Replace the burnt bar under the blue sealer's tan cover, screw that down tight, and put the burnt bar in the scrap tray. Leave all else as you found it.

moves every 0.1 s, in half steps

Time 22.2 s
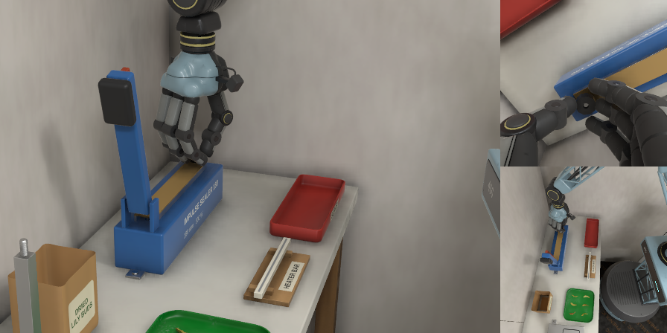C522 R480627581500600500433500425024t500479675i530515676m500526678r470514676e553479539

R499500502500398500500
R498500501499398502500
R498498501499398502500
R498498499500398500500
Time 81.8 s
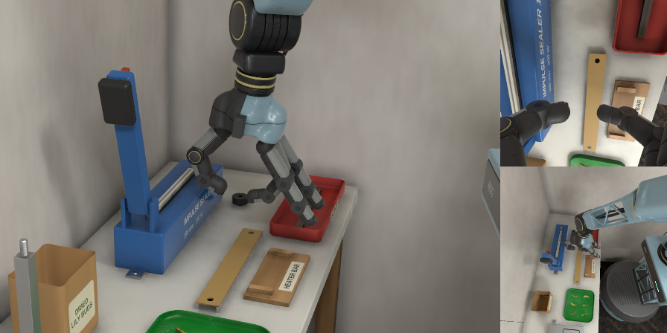C522 R498631534490599503596510473033t500471658i530622659m500527660r470622660e549475470

R517522490493500479500
R507514498497500489500
hold
R500500500
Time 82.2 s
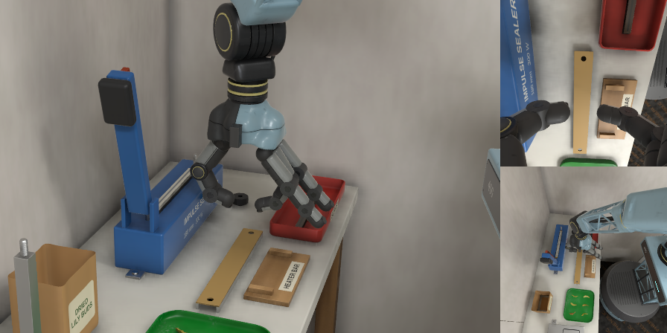C522 R500634533500600500596500472033t500471658i530622659m500527660r470622660e543480467

hold
R498502493
R490510475497498495500
R485524455497498489500
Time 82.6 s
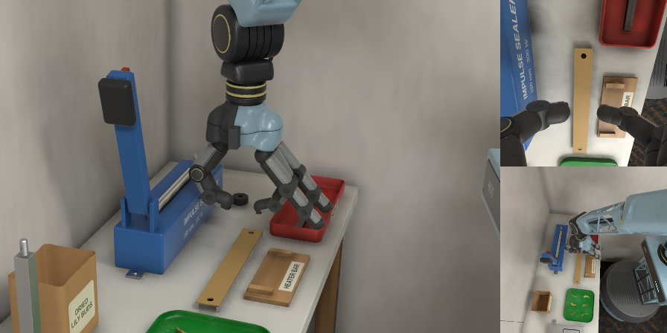C522 R500634531501600499596498473033t500471658i530622659m500527660r470622660e542480466

R482542443497500487500
R483550448497500487500
R490548468
R495540486
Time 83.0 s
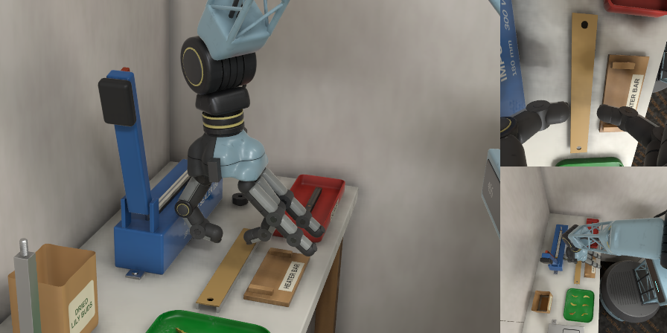C522 R496644521510599498596490473033t500471658i530622659m500527660r470622660e534489459

R501534498
R500530500
R499530502
R502524501
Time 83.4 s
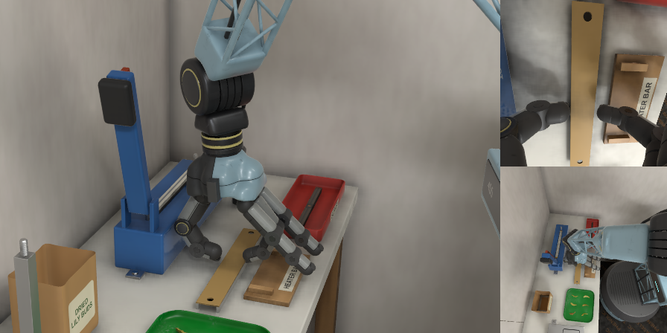C522 R496651521510599497596490473033t500471658i530622659m500527660r470622660e530493460

R502512501
hold
hold
R500500500t500503500i500502498m500497500r500503497
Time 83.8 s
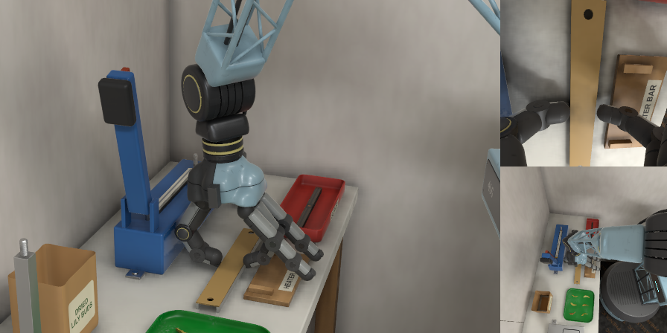C522 R497652521510599497596490473033t500471658i530622659m500527660r470622660e529494461

Rt500506500m500495500
Rt500505500
Rt500504500i500503497m500495500
Rt500500499i500503497m500497498r500503497
Rt500501498i500501499m500495497r500501499
Rt500502498i500499501m500494497r500499501
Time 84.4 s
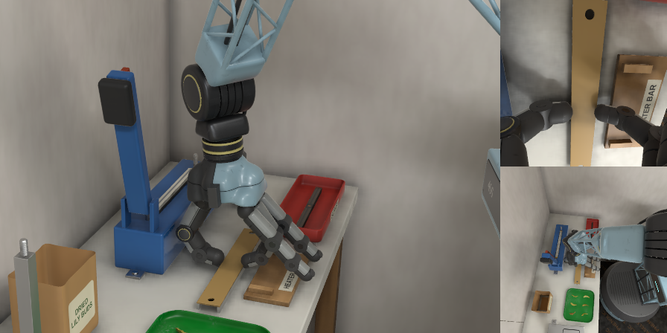C522 R497652521510599497596490473026t500474658i530620661m500524660r470620661e529494461

Rt500503499i500498501m500494498r500498501
Ri500498502m500493498r500498502
Rt500504499i500497502m500492497r500497502
Rt500505498i500493505r500493505
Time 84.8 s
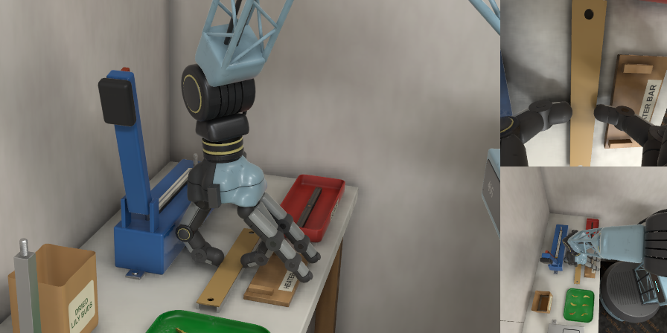C522 R497652521510600497596490473026t500474658i530617664m500523660r470617664e529494461

R500496500m500491496
R500482500t500506498i500492505m500490496r500492505
R500470500t500507497i500492505m500489495r500492505
R500462500i500492505m500488495r500492505
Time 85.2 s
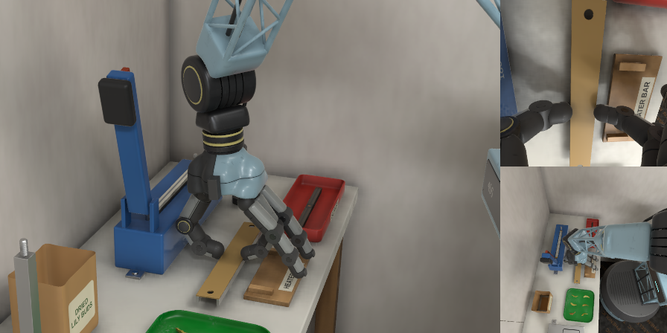C522 R497648521510600498596490473026t500474658i530607670m500523660r470607670e531492460

R499456504t500508496i500492505m500487494r500492505
R499444518i500493504r500493504
R496434538
R490432566i500496502r500496502
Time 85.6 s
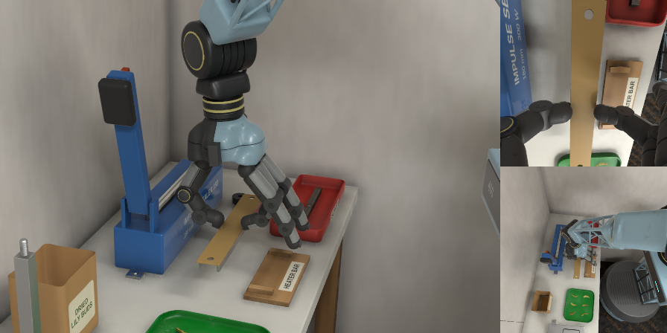C522 R496636526509600497596490473026t500474658i530600674m500523660r470600674e537486461

R483438586
R475448599t500508497i500497501r500497501
R466456601500500500500
R453464597i500497501r500498501
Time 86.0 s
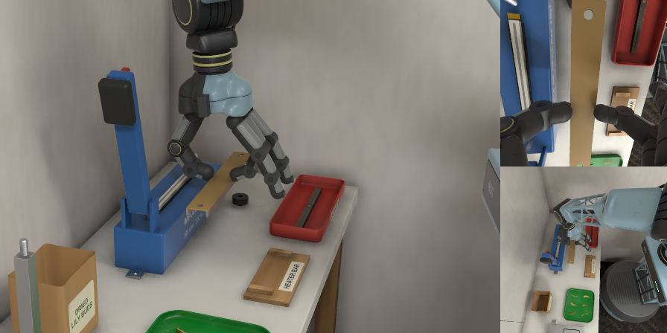C522 R490625546510599497596490473026t500474658i530596676m500523660r470596676e535485470

R436472582501500502500
R418484550
R416498519501500502500
R434510492
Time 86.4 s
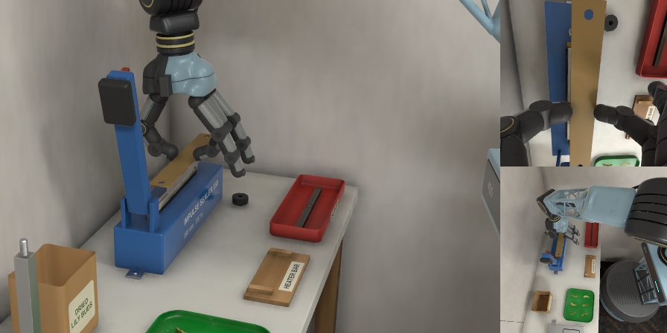C522 R475623555509600498596491473026t500474658i530595676m500523660r470596676e526492477

R461520483
R485526488e484518491
R495526496e489514495
Re494506498
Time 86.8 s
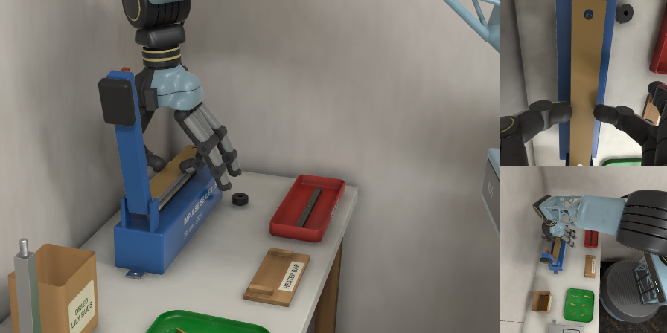C522 R471628554509600498596491473026t500474658i530595676m500523660r470596676e522496475

hold
R502498499499500502500
hold
hold
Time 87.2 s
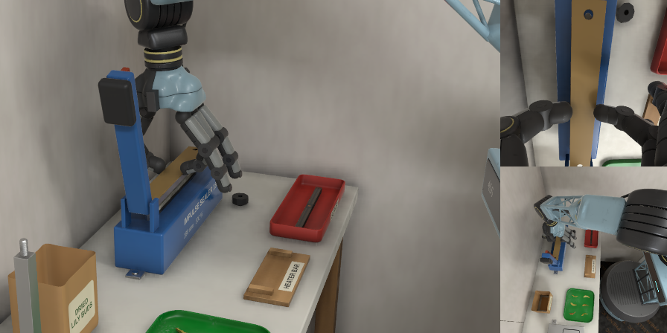C522 R471628553508600498596492473026t500474658i530595676m500523660r470596676e522496476

R500500500
R500506500501500504500
R502510501502500507500
R502510501
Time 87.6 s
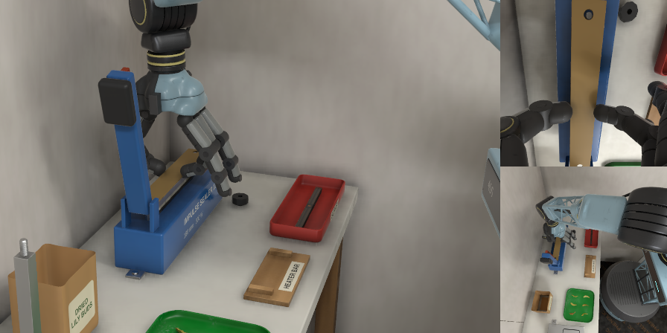C522 R471629553505600498596495473026t500474658i530595676m500523660r470596676e523496476

R500508500
R500508500
R502508501
R500510500
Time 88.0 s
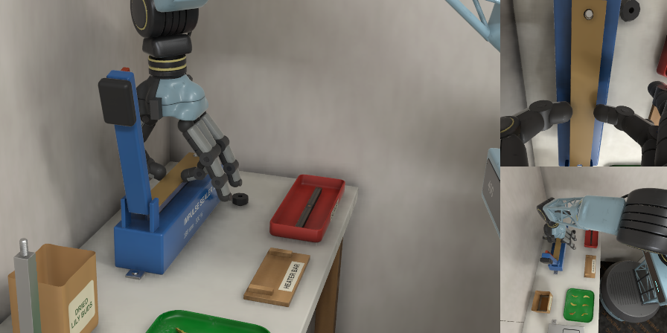C522 R471631553505600499596495473026t500474658i530595676m500523660r470596676e522496476

R500510500
R500510500
R500510500
R500510500
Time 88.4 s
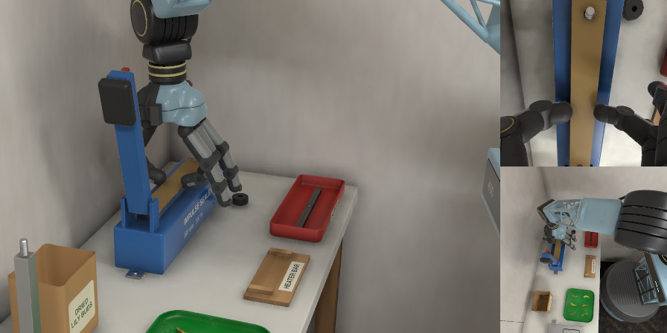C522 R471634553505600499596495473026t500474658i530595676m500523660r470596676e521497476

R500508500
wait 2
Rt500505498m500492497r500499500
Rt500501500m500499500r500499500
Rt500499500m500501500r500501500
Rr500501500
Rt500498500m500502500
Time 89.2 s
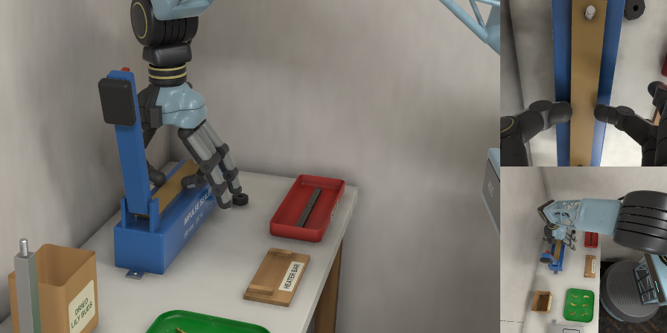C522 R471634553505600499596495473027t500473658i530595676m500524660r470596676e521498477

Rt500498500m500502500
Rt500495500m500505500
Rt500493500i500513493m500508500r500513493
Ri500520489r500517490
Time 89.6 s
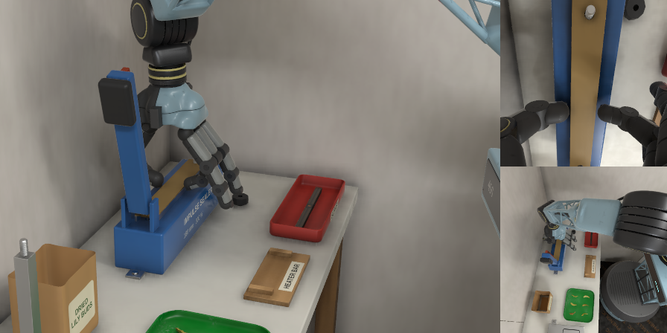C522 R471634553505600499596495473038t500468658i530601673m500530660r470602673e521498477

R500496500i500522486r500516490
R500482500i500516489r500514490
R500466500t500499500i500511491r500513490
R506448508499500502500r500510492
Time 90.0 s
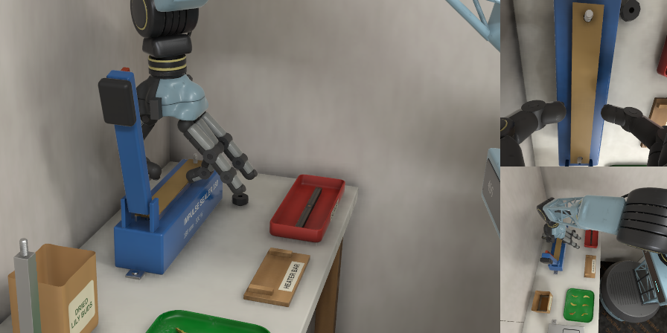C522 R471630553504600499596495473043t500466658i530622660m500532660r470620661e522496476

R516442519i500504497r500506495
R535448539501500504500
R548462552503500505500
R550476553501502504500
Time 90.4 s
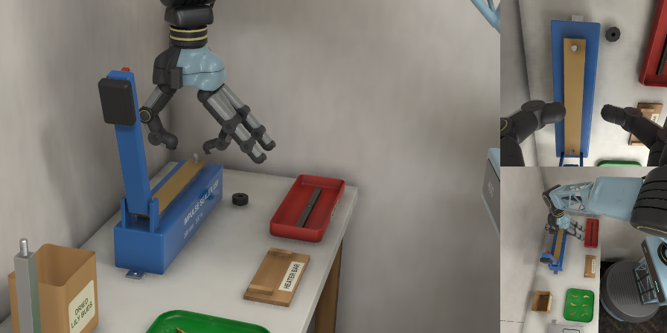C522 R479620562501600500596499473044t500465658i530625657m500532660r470624657e529488479

R537488539501500504500
R519498522
hold
hold
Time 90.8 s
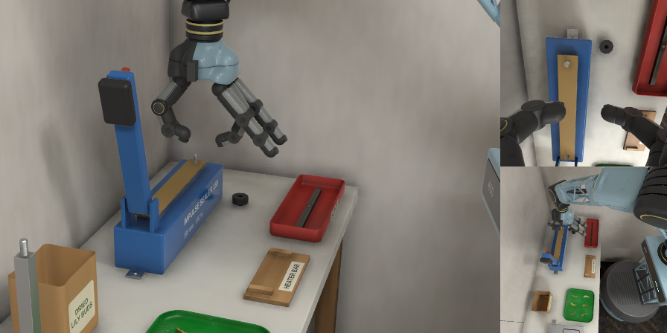C522 R483619566500600500596500473044t500465658i530624657m500532660r470624657e531486483

hold
hold
Rt500493507i500496504m500507506r500496504
Rt500476518i500485511m500525516r500485511
Rt500458519i500475517m500545518r500474517
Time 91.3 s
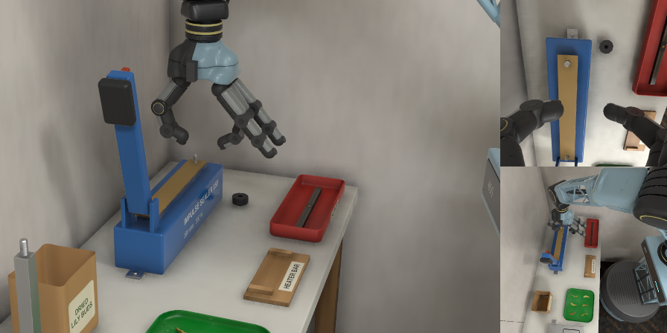C522 R483619566500600500596500473059t500458666i530620661m500541668r470619662e531486483

Rt500454512i500473516m500549510r500477514
Ri500479511r500487506
Rt500479497r500498500
hold
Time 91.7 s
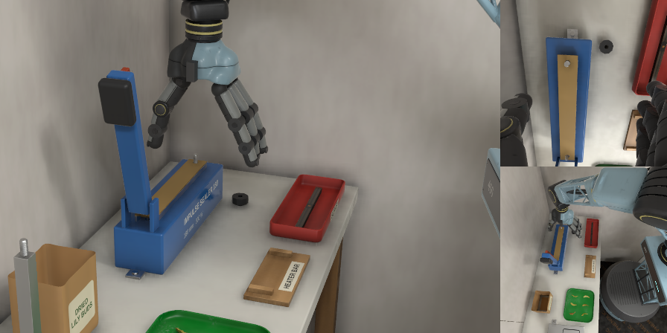C522 R483619566500600500596500473152t500413678i530592677m500589678r470593678e531486483

Rm500501500r500497500
R502498501500496500500t500499499i500498500m500497500r500494501
R503494503501478502500t500504500i500494500m500494500r500491501
R507492504504456507500t500508500i500492500m500491500r500491500
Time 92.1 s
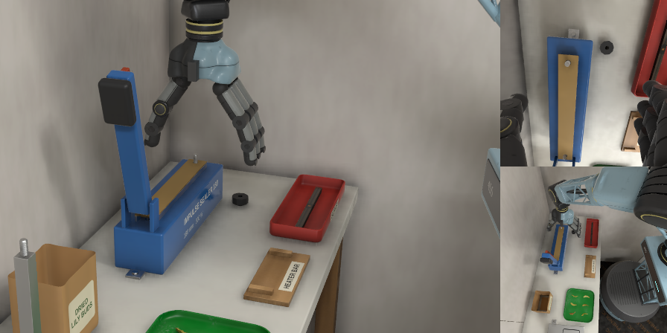C522 R483619566499600500598501479152t500410676i530588678m500587678r470588678e532485483

R511492507511436511500t500510500i500490500m500490500r500490500
R512494508515424514500t500510500i500490500m500490500r500490500
R511496505517422515500t500509500i500490500m500489500r500490500
R511496507520422512500t500507500i500489500m500489500r500489500
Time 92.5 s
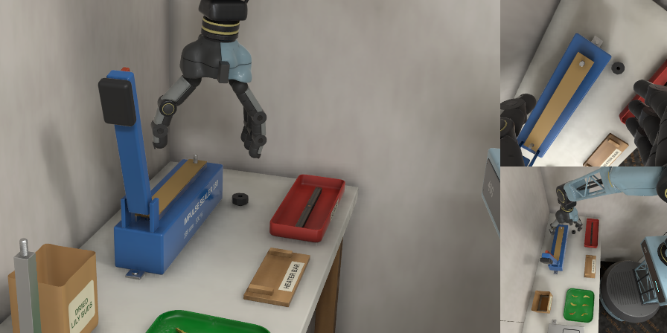C522 R485618567488599507595509530129t500422676i530575679m500574678r470575678e544475490

R511498507522424510500t500506500i500489500m500489500r500489500
R511498507525424509500t500506500i500489500m500489500r500489500
R512498509526424505500t500507500i500489500m500489500r500489500
R511500507526426503500t500508499i500489500m500489500r500489500
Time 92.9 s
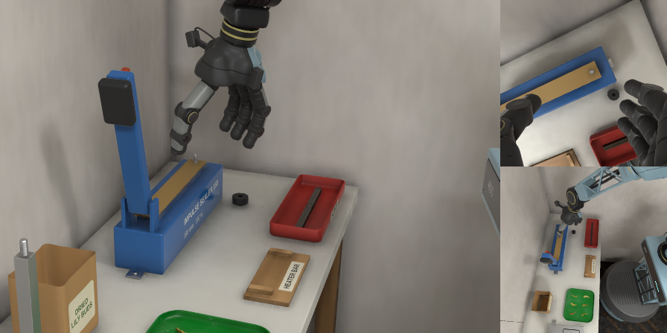C522 R487617569477596514563504577108t500429677i530562678m500561678r470562678e556468499

R509502505527426501500t500509499i500489500m500488500r500489500
R511500507528428497500t500509499i500489500m500488500r500488500
R510500509528428495500t500509500i500489500m500488500r500488500
R511502507529422491500t500510500i500488500m500488500r500488500
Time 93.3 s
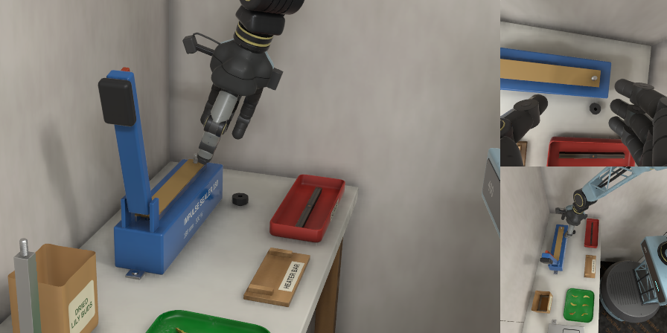C522 R488617571469593519515485598085t500438676i530549678m500547678r470548678e564464507

R511504511533410486500t500511500i500488500m500488500r500489500
R513502512536400483500t500511500i500488500m500488500r500488500
R511504511539396479500t500510500i500489500m500495500r500489500
R513504514538394475500t500511500i500494500m500495500r500495500
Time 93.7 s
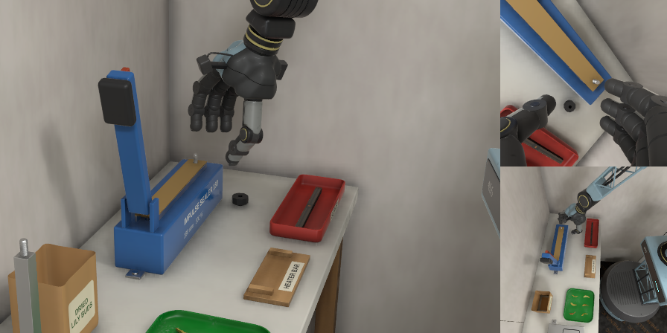C522 R491618573467592521448463577060t500450676i530535679m500534678r470535678e570463516

R511506511538394473500t500511500i500495500m500497500r500496500
R511508513535394472500t500512500
R513508512533394472500t500508500i500499500m500499500r500499500
R511508513529394471500t500508499i500495499m500495499r500495499
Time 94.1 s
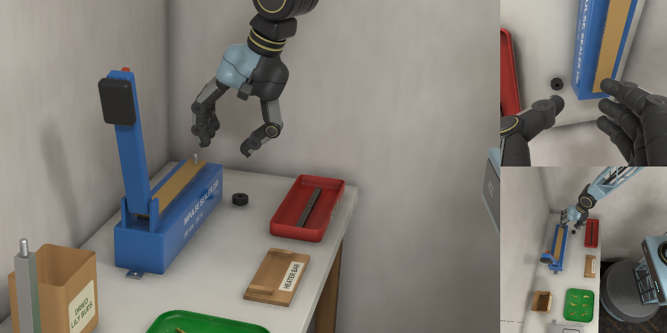C522 R493620576470593521406467507046t500462676i530531678m500531678r470531678e573464522

R509510513525398469500t500501500i500500499m500499500r500499500
R509510513519402470500t500503500e507512543
R509512513514406471500t500508498i500498499m500498499r500497499e506514547
R509512511510410472500t500501500i500501500m500501500r500501500
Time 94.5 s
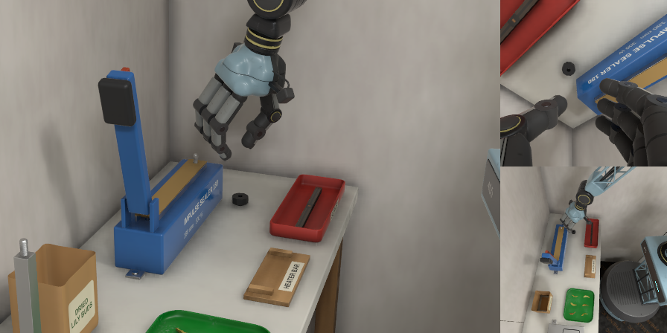C522 R496622578477596515422492438040t500466676i530530677m500529678r470529678e574466531

R509514513507412473500t500501500i500501501m500502500
R507518512503412474500m500502501
R505520512499412475500
R508526510496412476500
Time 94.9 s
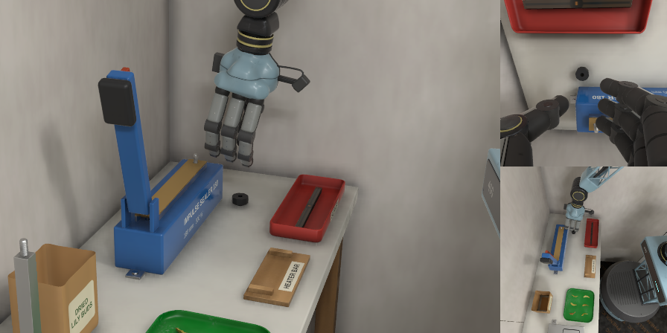C522 R498625581489599508475505403040t500467675i530531678m500531678r470530678e575471544

R508532510493414479500
R504538507492434483500
R503538505494460490500
R500526500497482497500
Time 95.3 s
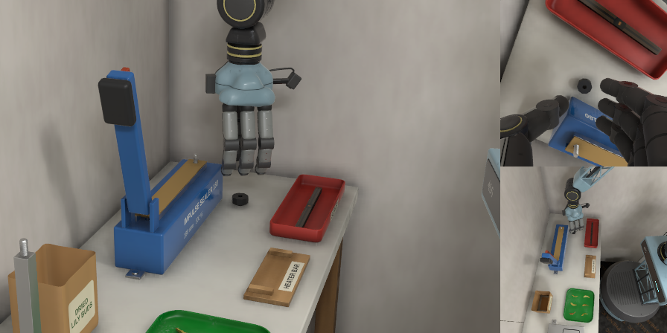C522 R499633582500600500523500403040t500467675i530531678m500531678r470530678e573479558

hold
R502500501500500500500
hold
hold
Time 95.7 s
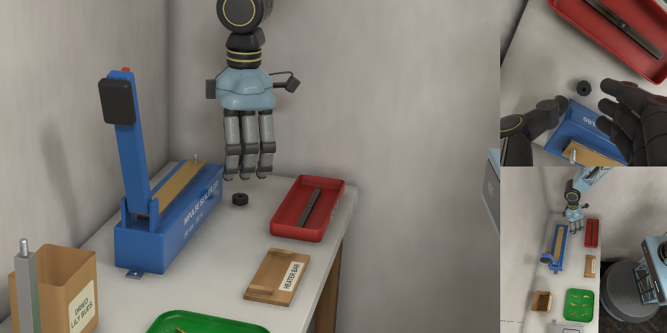C522 R499634582500600500525500403040t500467675i530531678m500531678r470530678e573480559

R500502500500494500500
R500508500500486500500
R500516500500478500500
R502524501500472500500
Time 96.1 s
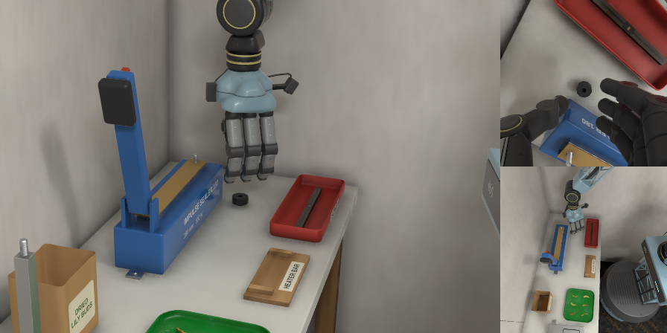C522 R499636582500600500534500406040t500467675i530531678m500531678r470530678e573481560

R502536501500472500500
R500542500500478500500
R500540500502486501500
R500532500
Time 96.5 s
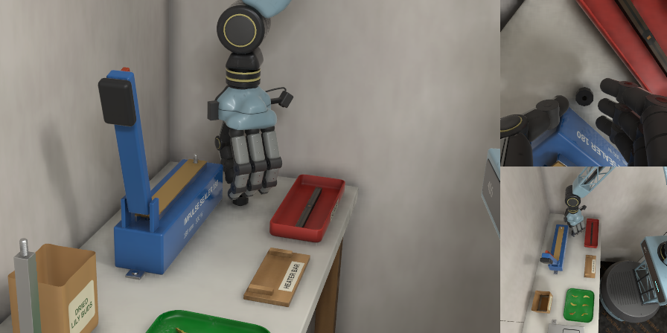C522 R499644583501600500549500413040t500467675i530531678m500531678r470530678e570485565

R500526500
R500522500
R500516500
hold
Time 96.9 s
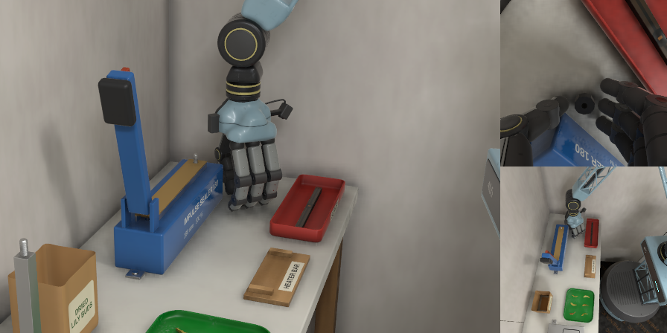C522 R499648583500600500549500413040t500467675i530531678m500531678r470530678e568488566

hold
hold
Rt500503500i500496500m500496500r500497500
Rt500506500i500492500m500492500r500493500
Rt500509500i500489500m500490500r500490500
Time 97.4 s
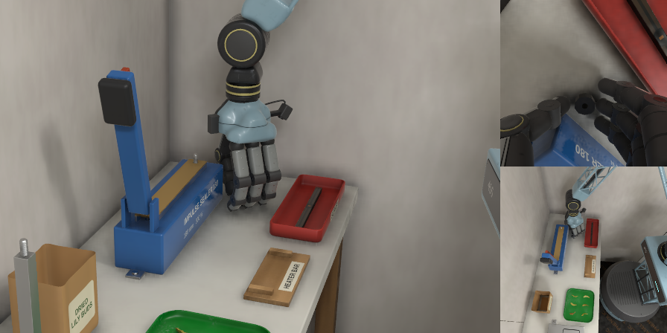C522 R499648583500600500549500413032t500470675i530526678m500526678r470526678e567488566

Rt500511501i500494500m500494500r500490500
Rt500504501i500494500m500494500r500495500
Rt500500499i500499500m500497499r500500499
Rt500503498i500497499m500494498r500500499
Rt500508496i500496498m500492497r500497499
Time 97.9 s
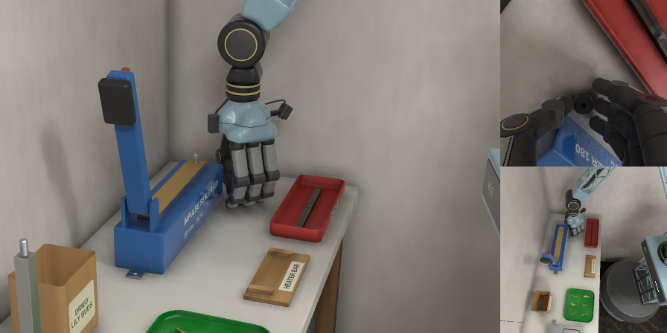C522 R499648583500600501549500413026t500474676i530520678m500523679r470520677e567488566

Rt500512496i500495498m500492497r500496499
Rr500496499
Ri500497499m500490497
Rm500488497r500498500
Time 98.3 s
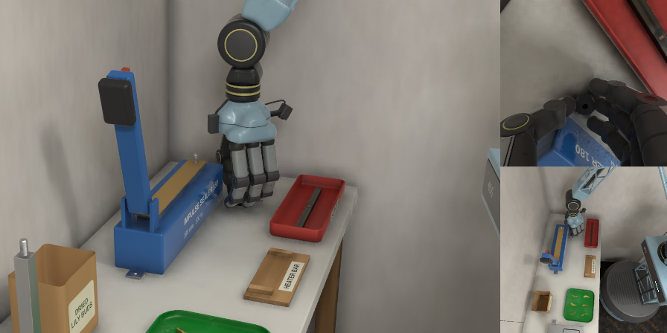C522 R499648583500600500549500413024t500477675i530515676m500525679r470516676e567488566

Rm500487497
Ri500499500m500486496
hold
R500490500
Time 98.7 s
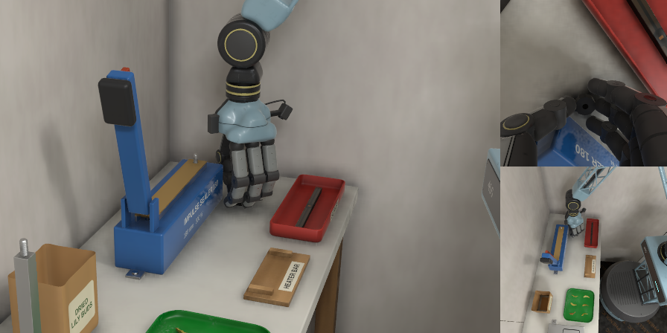C522 R499648583500600500549500413024t500478675i530514676m500525679r470515677e567488566

R500476500
R502452501500498500500
R503428503498494499500
R500410506498486499500
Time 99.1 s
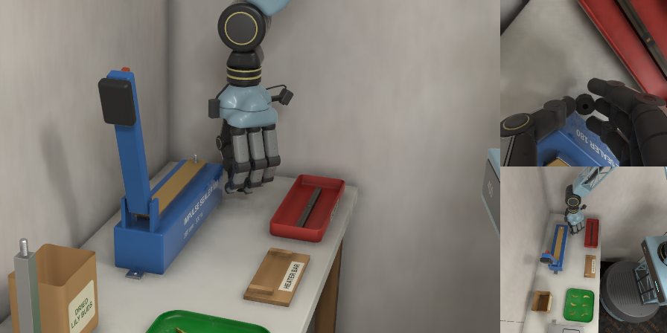C522 R499639583500600500550500414024t500478675i530514676m500525679r470515677e573483564

R494406509500474500500
R482418505500466500500
R471438500500464500500
R458460493498462499500
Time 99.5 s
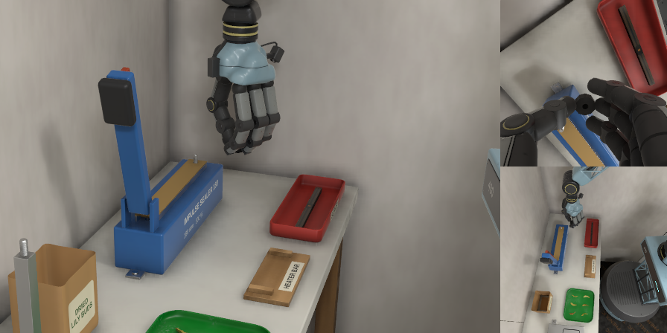C522 R496622584500600501568500426024t500478675i530514676m500525679r470515677e581478560

R444474485498462499500
R435486478500464500500
R428496474500466500500
R435508472499472502500
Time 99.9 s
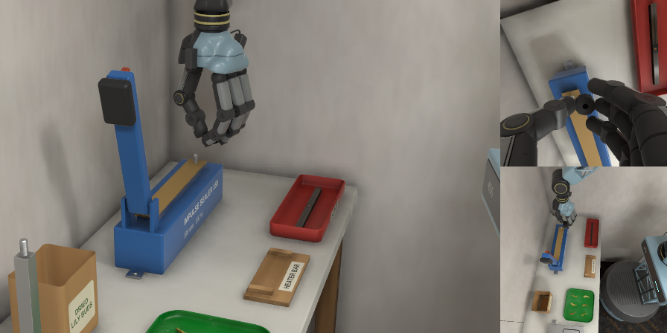C522 R484618580501600500585500447024t500478675i530514676m500525679r470515677e575482563

R455520482499482502500
R478518490500492500500
R491508495
hold
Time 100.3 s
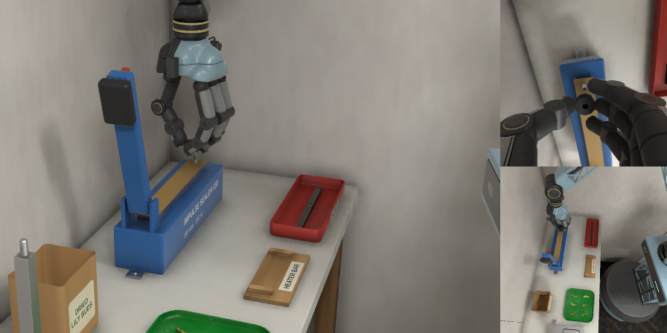C522 R477621577501600500589499454024t500478675i530514676m500525679r470515677e570486565

R502500501499500502500
hold
hold
R501500502
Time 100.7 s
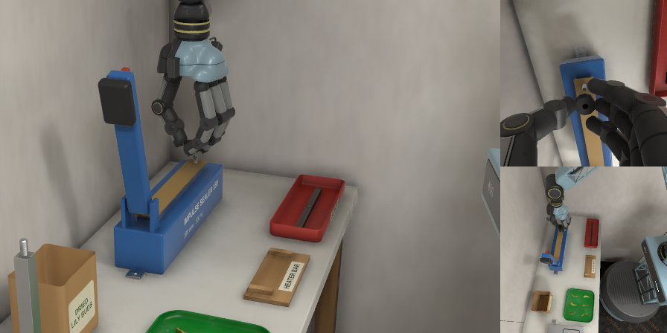C522 R477621577500600500589500454024t500478675i530514676m500525679r470515677e571486565

R503502505
R506502510t500507498i500499500m500485495r500499499
R506502510
R506502510
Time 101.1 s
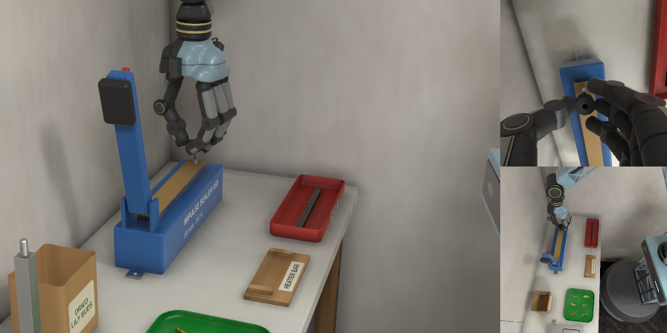C522 R478622579500600500589500454024t500477675i530513676m500525679r470514676e571486566

R504504509
R504506509
R502508507
R503508505
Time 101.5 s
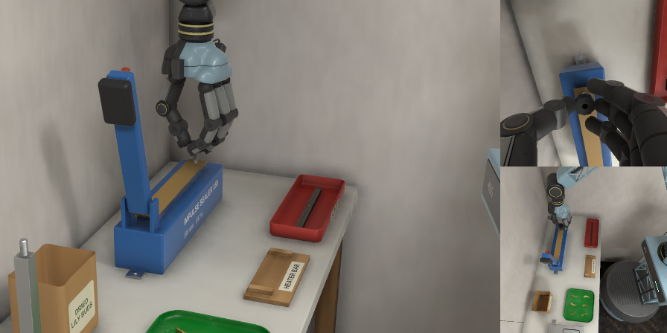C522 R479623581500600500589500454024t500477675i530513676m500525679r470514676e571486567

R501510502
R500512500
R501512498
R501510498
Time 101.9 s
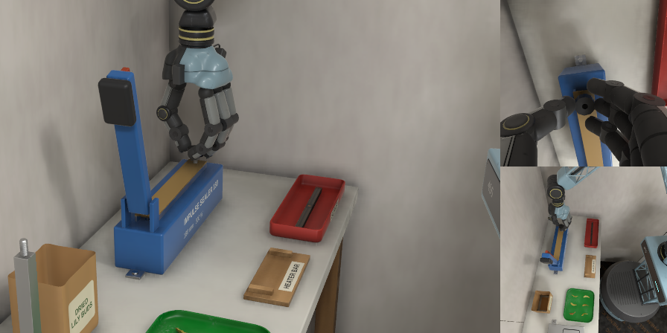C522 R479625581500600500589500454024t500477675i530513676m500525679r470514676e571487568

R500510500
R500512500
hold
R500498500
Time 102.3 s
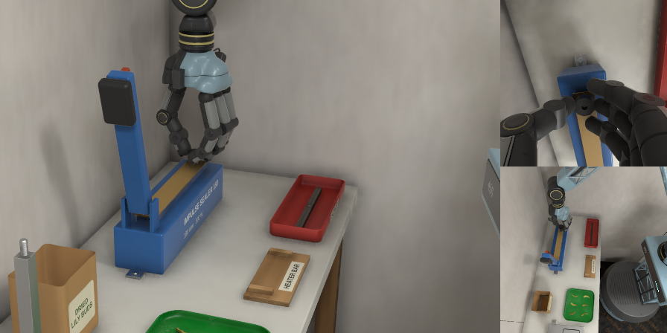C522 R479627581500600500589500454024t500476675i530513676m500524678r470514676e570488568

hold
R500500500
hold
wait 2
R500500500500540500500t500510497
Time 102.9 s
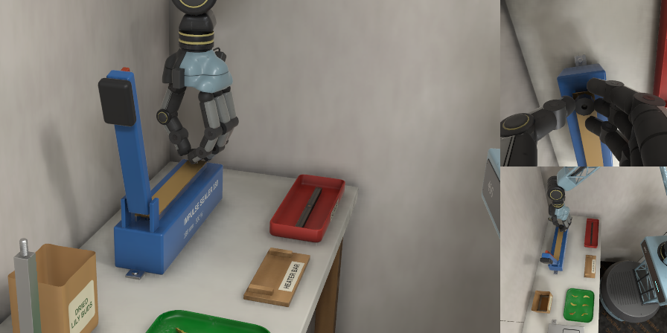C522 R479627581500600500588500452024t500476675i530513676m500524678r470514676e570488568

R500500500500582500500i500499500m500486496r500499500
R500500500502602499500
R499500502502604499500t500510497
R499502502500602500500
